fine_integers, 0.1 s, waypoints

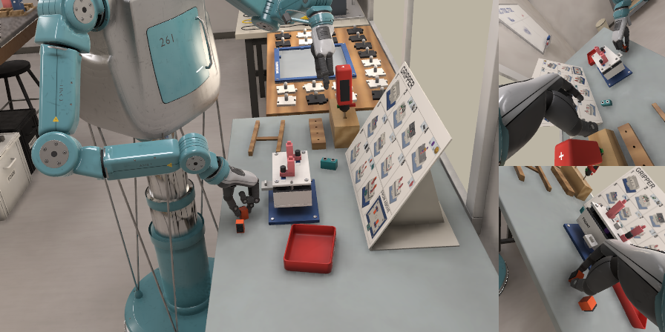R 358 -133 825, 0 0 -100, 57 82 0, 5, tips 15 31 124, 16 58 125, 7 44 68. L 393 242 1018, 0 0 -100, -64 77 0, 37, tips 15 -11 124, 15 -82 126, 6 -44 75. Base. Camera 1004 -1034 1599, -49 71 -51, 85 52 -9
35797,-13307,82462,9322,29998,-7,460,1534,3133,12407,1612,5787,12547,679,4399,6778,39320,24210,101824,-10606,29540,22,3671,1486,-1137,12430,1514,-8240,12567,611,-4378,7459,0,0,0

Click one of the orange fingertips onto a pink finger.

35781,-13285,84672,9322,29998,-6,0,1829,5716,11413,2073,3190,11342,680,4402,6414,39320,24224,101823,-10546,29538,1,3642,1495,-1163,12422,1517,-8262,12568,579,-4280,7374,-1,-4,4
